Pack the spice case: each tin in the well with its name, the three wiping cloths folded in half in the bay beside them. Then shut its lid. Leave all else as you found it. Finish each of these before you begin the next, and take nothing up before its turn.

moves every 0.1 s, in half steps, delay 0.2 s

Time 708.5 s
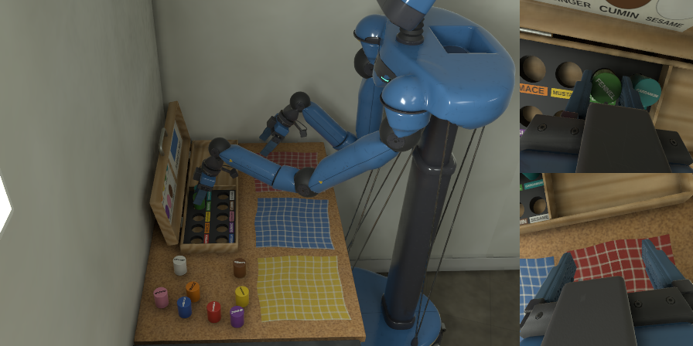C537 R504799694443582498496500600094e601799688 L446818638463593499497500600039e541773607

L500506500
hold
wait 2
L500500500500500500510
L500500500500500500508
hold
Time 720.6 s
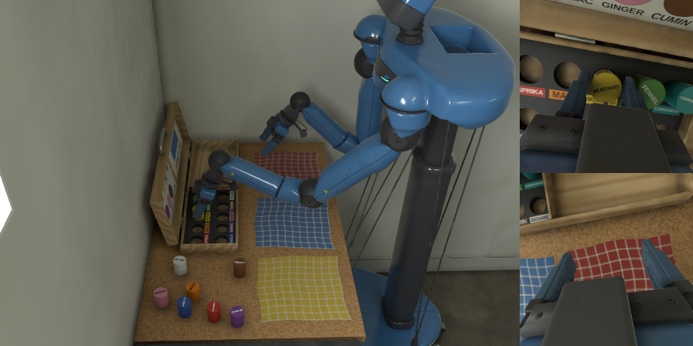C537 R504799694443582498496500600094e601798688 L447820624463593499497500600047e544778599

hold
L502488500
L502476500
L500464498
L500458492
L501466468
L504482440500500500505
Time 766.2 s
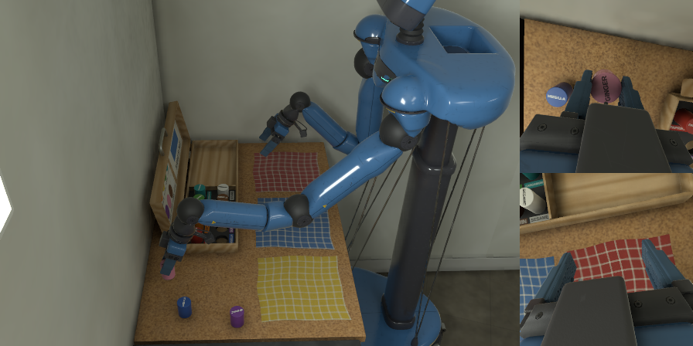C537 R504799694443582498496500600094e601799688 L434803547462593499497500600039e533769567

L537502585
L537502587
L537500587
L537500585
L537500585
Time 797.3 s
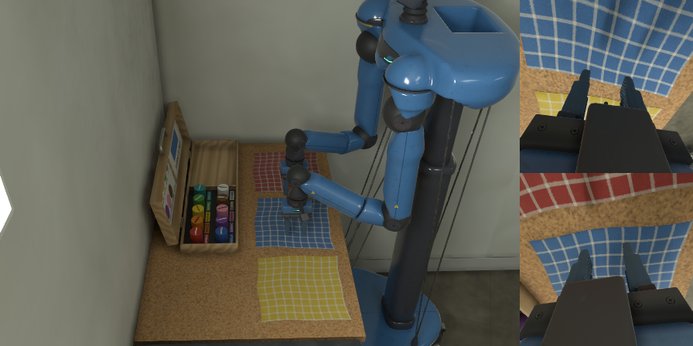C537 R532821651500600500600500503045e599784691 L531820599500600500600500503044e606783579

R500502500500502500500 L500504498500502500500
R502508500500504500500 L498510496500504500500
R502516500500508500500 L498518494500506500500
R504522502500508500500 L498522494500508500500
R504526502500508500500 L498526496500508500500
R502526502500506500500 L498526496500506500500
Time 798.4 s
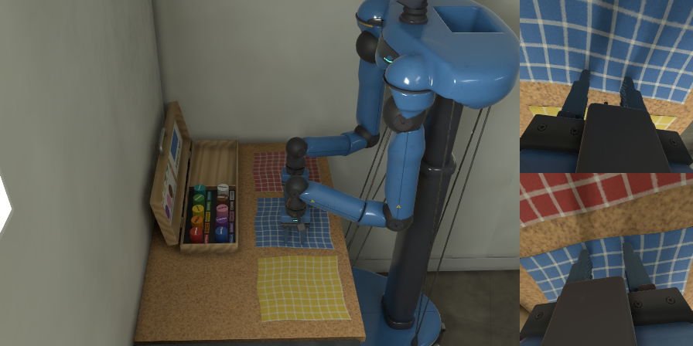C537 R533830652500600500600500495045e601783692 L531830597500600500600500496044e608783579

hold
hold
R500506500500500500496
hold
hold
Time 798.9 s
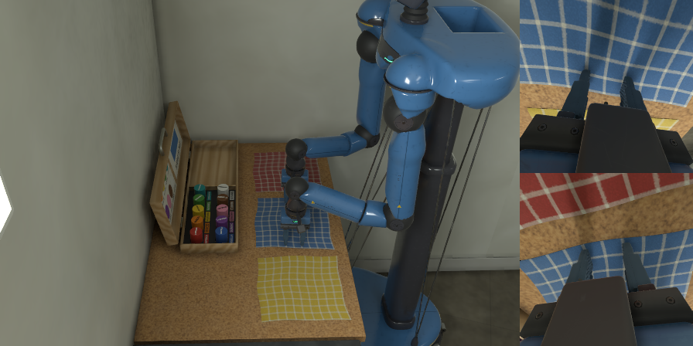C537 R533831652500600500600500495042e601783692 L531831597500600500600500496044e608783579

R500504500500500500495 L500504500500500500492
R500504500500500500490 L500504500500500500490
L500504500502500500490
R498504500500500500497
L500504500500500500490
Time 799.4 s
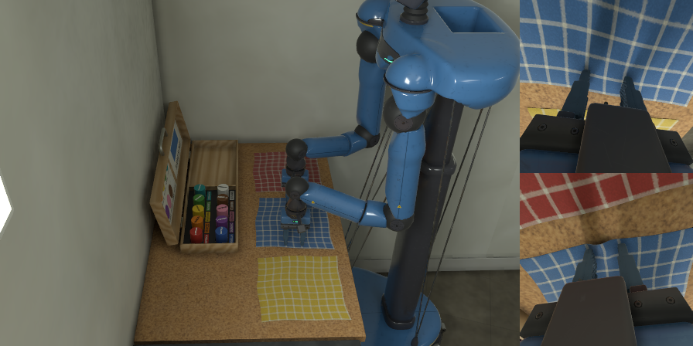C537 R533831651500600500600500495032e601783692 L531831597500600500600500496041e608783579

L498504500
L498504500500500500497
hold
hold
R498504500498500500493 L498504500500500500494
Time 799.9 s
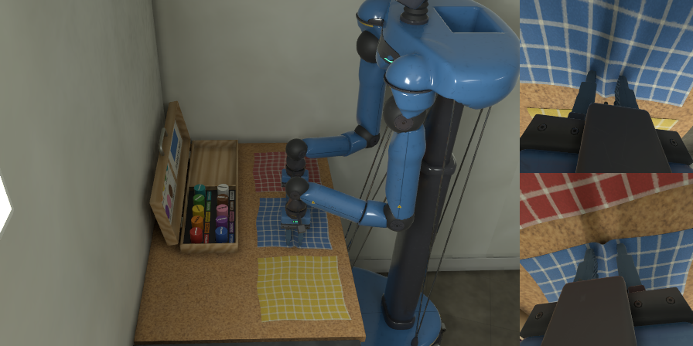C537 R533831651500600500600500495030e601783692 L531831597500600500600500496029e608783579

hold
hold
R500504500500500500504
hold
hold
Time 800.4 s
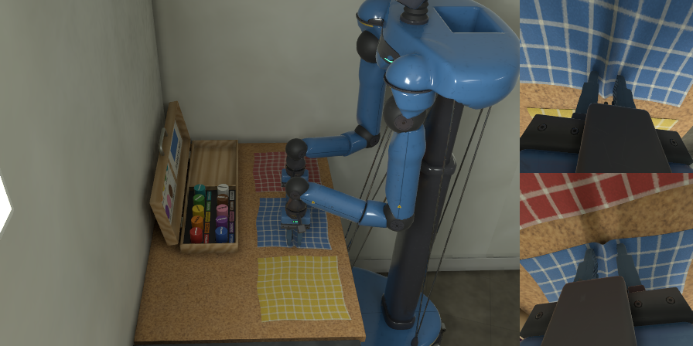C537 R533831651500600500600500495023e601783692 L531831597500600500600500496023e608783579

R500504500500500500492 L498504500500500500492
hold
hold
hold
hold
hold
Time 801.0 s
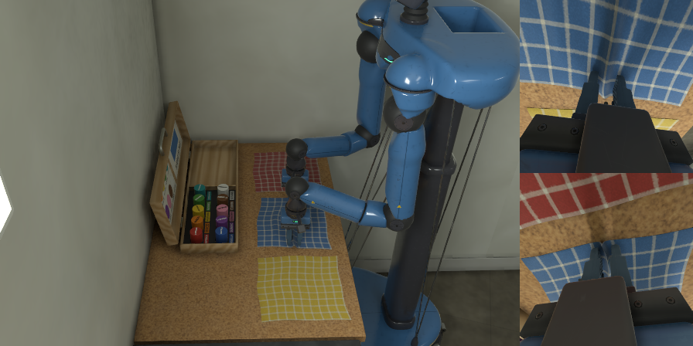C537 R533831651500600500600500495015e601783692 L531831597500600499600500496015e608783579

R498504500500498500497 L500504500502500500497
hold
R498504500500500500500
R498504500500500500494 L500504500500500500494
R498504500500500500494 L500504500500500500494
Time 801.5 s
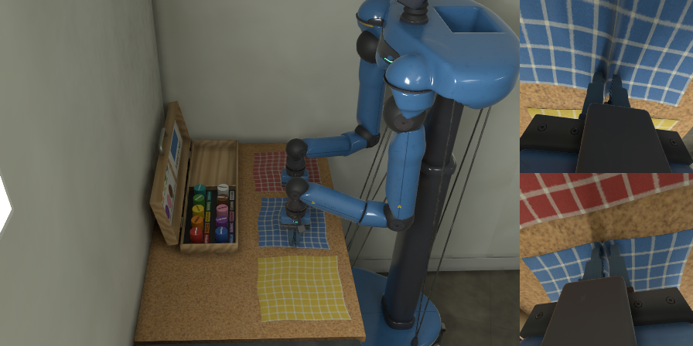C537 R533831651500600500600500496013e601783692 L531831597500600500600500496013e608783579

R500504500500500500495 L500504500500500498495
hold
hold
hold
hold
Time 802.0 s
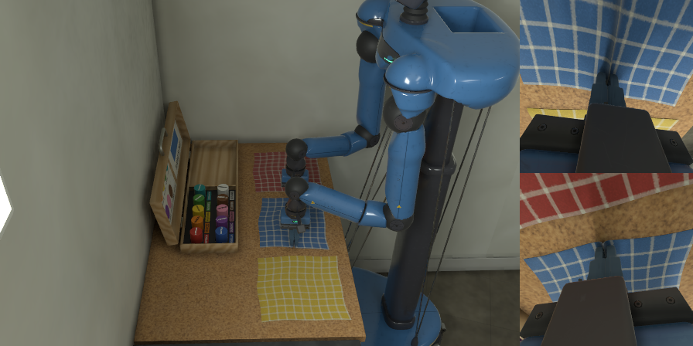C537 R533831651500600500600500496002e601783692 L531831597500600500600500496002e608783579

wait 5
R500496500500500502500 L500496500500500502500
R500486500500500504500 L500488500500500506500
R500476500500500508500 L500476500500500508500
R500468502502500512500 L502466500502500510500
R498460502502500514500 L500460500502500514500
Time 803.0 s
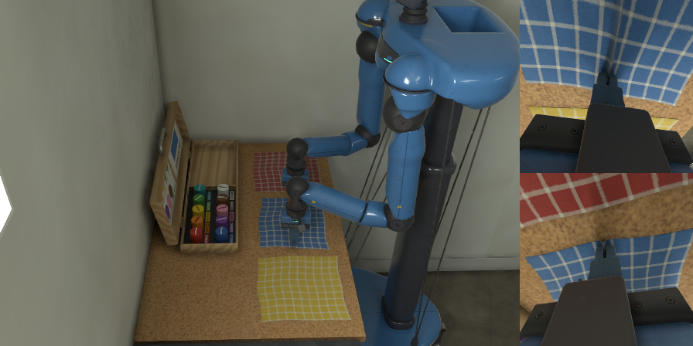C537 R533829651498600500600502496002e602783693 L531829597497600500600503496002e609783578

R496454500499500516500 L496454498499500518500
R490448500501500522500 L490448498499500522500
R486444500503500526500 L484444499501500526500
R478438501501500528500 L478438501501500528500
R470434503501500530500 L472434503501500530500
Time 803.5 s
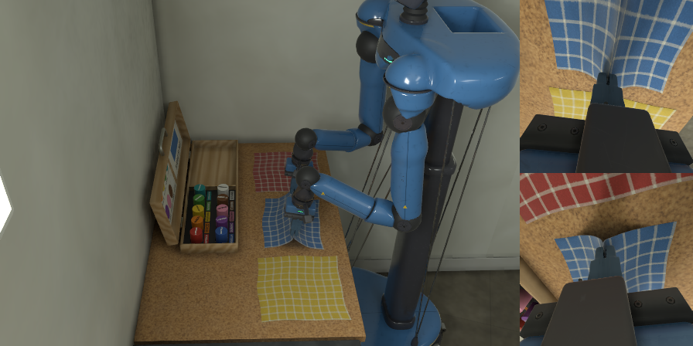C537 R532816652480598501598520496002e605783696 L529816597481598501598519496002e615782576

R460434509501500530500 L460434509501500528500
R452438514501500526500 L450438514501500526500
R451452522501500520500 L451452522501500522500
R453464529502500514500 L457464529501500516500
R459472539502500510500 L461472539500500510500
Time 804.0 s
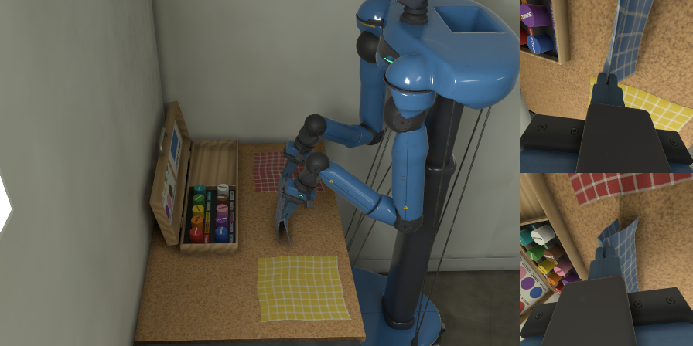C537 R520798655455589501589545496002e604783695 L518798600455589502589545496002e611783577

R462474549502498510500 L464474549500498508500
R462476559500498508500 L466476559500498506500
R460478567500498506500 L466478565500498506500
R460482571502498506500 L466484569502498506500
R462486571502498506500 L464486571502498506500
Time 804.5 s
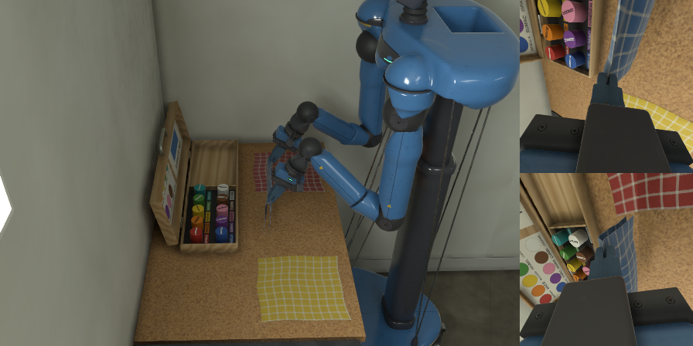C537 R509791669448586501586552498002e603783691 L508791614448585501585552498002e597784582

R462490571502498506500 L464488571500498504500
R460492571502498506500 L466492569500498504500
R460494569500498506500 L464494567502498506500
R460496567500498506500 L464496565502498506500
R460500567 L464498567500498506500
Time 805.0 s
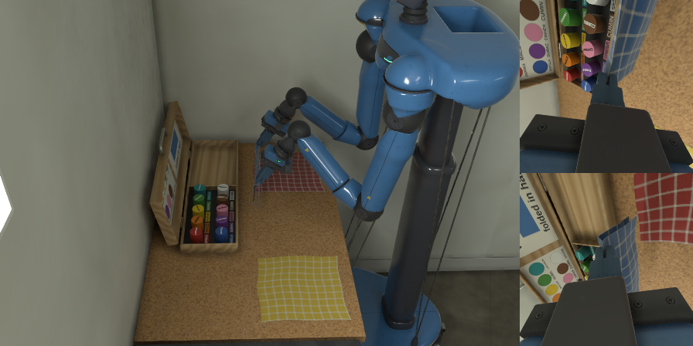C537 R499788687444583500583556500002e597784689 L499788632445583500583555500002e584782592

R460500571502500506500 L464500571500498506500
R460498575502498506500 L464500573500498506500
R462498575500498506500 L464500573
R460498571 L462500571500498504500
R458500567502500504500 L460500567502498506500
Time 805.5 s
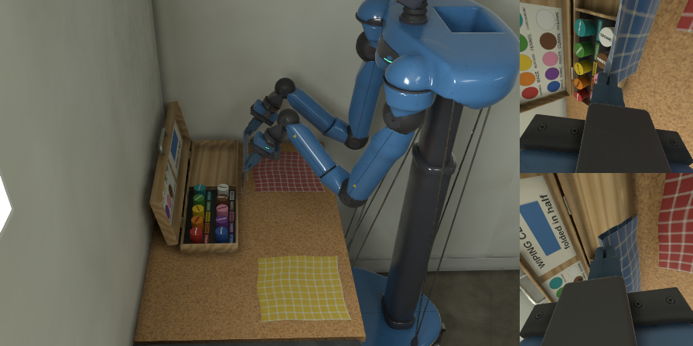C537 R487788706441580498580559502002e587783691 L488788652441581498580559501002e574777605

R456500561502498506500 L458500559502498506500
R454498551500498506500 L456500551500500506500
R453498539500500506500 L455500539500500506500
R449500528502500506500 L451500526502500506500
R445502518502500506500 L445502516502500506500
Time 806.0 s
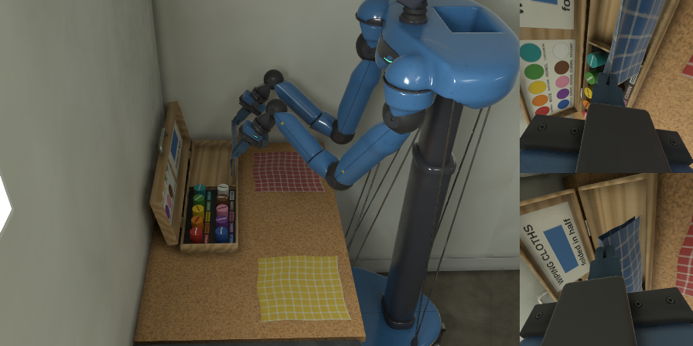C537 R475788723437578497578563502002e575781697 L477788668437578497578563502002e565769616

R440504510500500506500 L440504510500500506500
R436506506500500506500 L436508504
R434508506500500506500 L434510504500500504500
R440508504500500506500 L436510502502500506500
R446508502 L442510498
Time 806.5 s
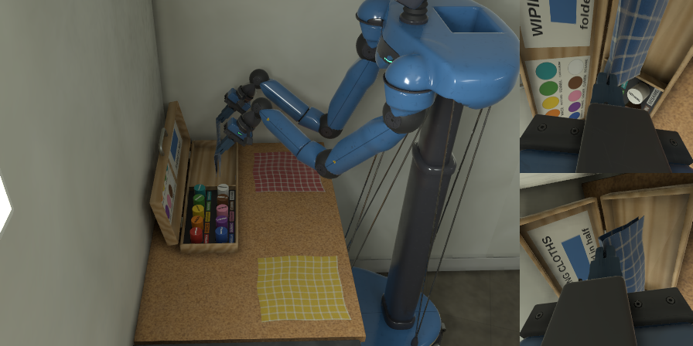C537 R458789727433575497575567503002e564777701 L461789673434575497575566503002e555762621

R454508501500500504500 L452508496500502504500
R462506499 L460506497
R472502499500502504500 L470506497500500504500
R480502499 L478504497
R490500500 L488502498
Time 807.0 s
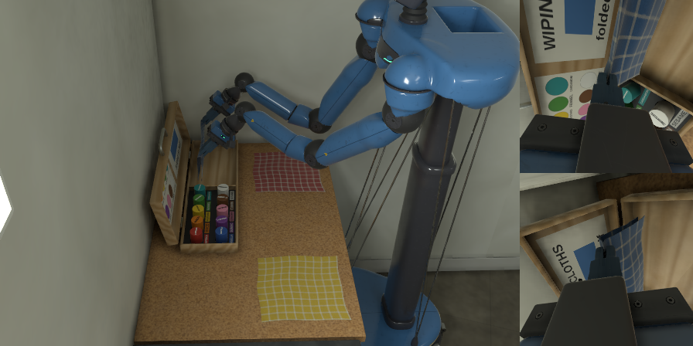C537 R444792727431572497572569502002e556774703 L446792673431572498572569502002e548755623

hold
hold
hold
R500500500
hold
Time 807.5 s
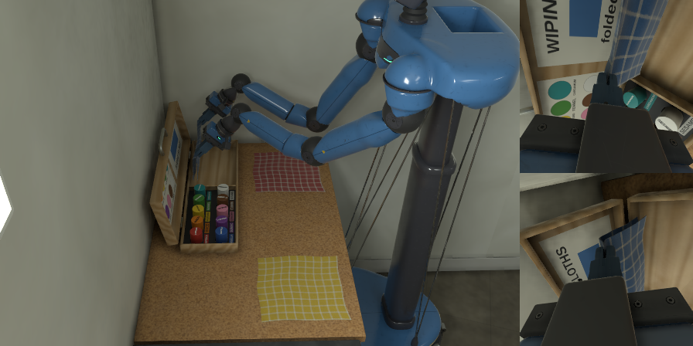C537 R443792727431572497572569502002e556773703 L445792673431572498572569502002e547754623

hold
hold
hold
hold
hold
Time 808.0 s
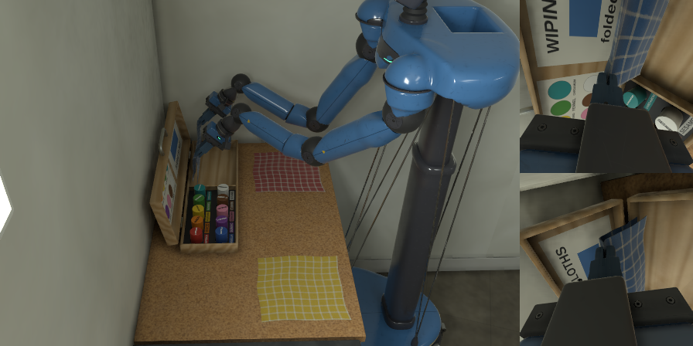C537 R443792727431572497572569502002e555773703 L445792673431572498572569502002e547754623

hold
hold
hold
hold
hold
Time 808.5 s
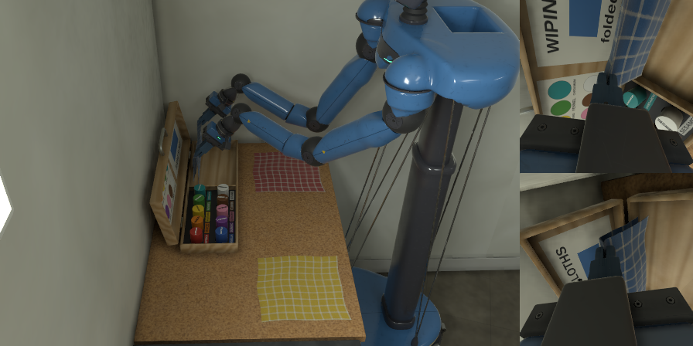C537 R443792727431572497572569502002e555773703 L445792673431572498572569502002e547754623

hold
hold
hold
hold
R496502500 L496502500
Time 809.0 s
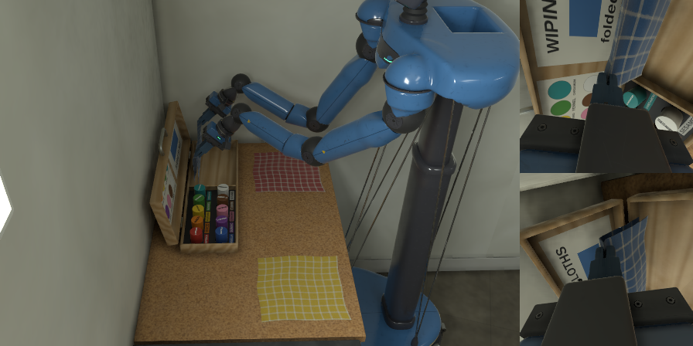C537 R443792727431572497572569502002e555773703 L445792673431572498572569502002e547754623

R490506500 L490506500
R484514499 L484514499
R484522499 L486520500
R492528500502500498500 L492528500500500498500
R504534500502498496500 L504534498500500496500
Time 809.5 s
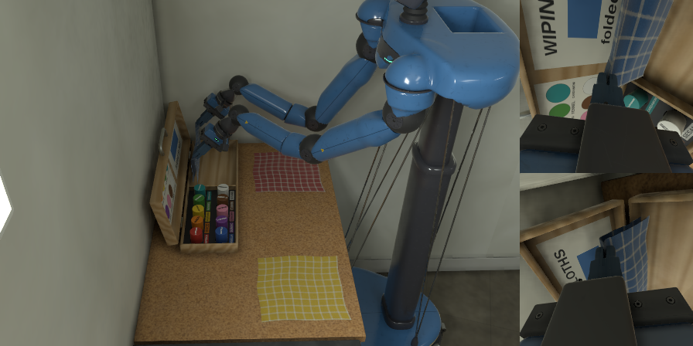C537 R439796727431572498572569502002e554772703 L442796673431572497572569502002e545752624

R518532501500500494500 L518532501500500494500
R530528501500500494500 L530528501500500494500
R534524501500500492500 L534524501500500492500
R536526501500500490500 L536524501500500490500
R534524501500500490500 L534524501500500490500
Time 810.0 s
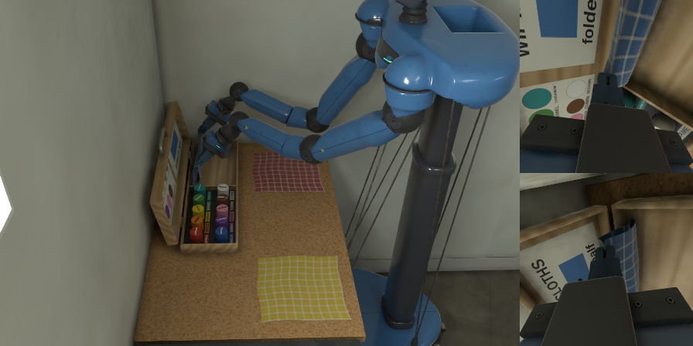C537 R445804727435576498576565503002e557774702 L447804673435576498576565503002e547754624

R532526501500500490500 L532528499500500490500
R532526501500500490500 L532526501500500490500
R532526501500500490500 L534526501500500490500
R534526501500500490500 L532526501500500490500
R532526501500500490500 L532528501500500490500
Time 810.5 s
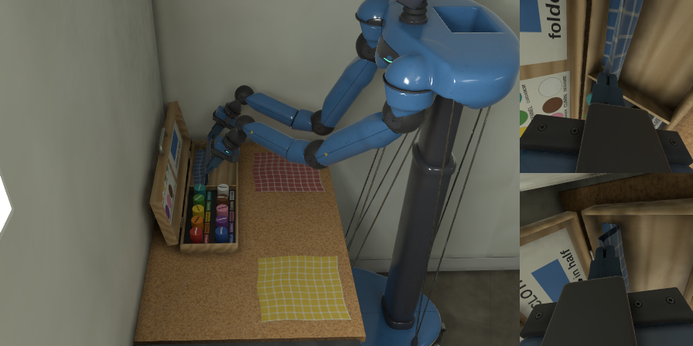C537 R454811728443582498582557503002e561776701 L456811673443582498582557503002e550758622

R530528501500500490500 L532528501500500490500
R532530501500500488500 L532528501500500490500
R532528501500500490500 L530526501500500490500
R530526501500500490500 L530526499500500490500
R528524501500500492500 L528524499500500490500
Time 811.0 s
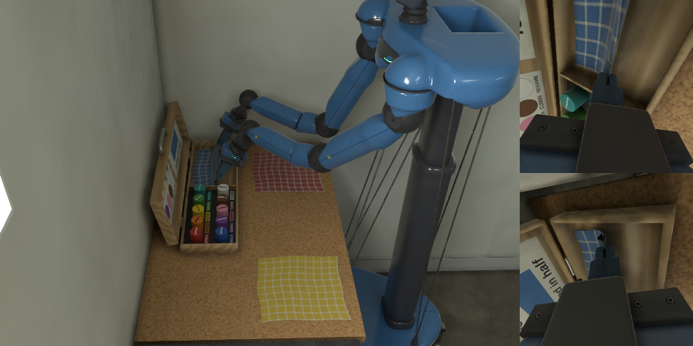C537 R463819728451587498587549503002e565778700 L465819674451587498587549503002e553760622

R526520501500500492500 L524520501500500492500
R518514501 L518516501
R510510500500500496500 L512510500500500496500
R506506500 L506504500
hold
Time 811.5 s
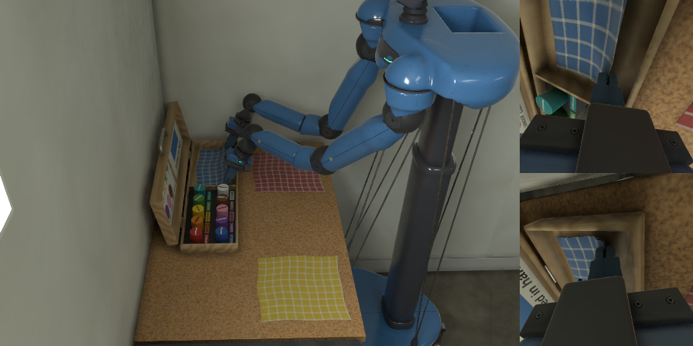C537 R468825728456590498590544503002e568779700 L471824674456590499590544503002e555762621

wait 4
R500498498
hold
hold
hold
R500498500500500500513 L498498500500500500513
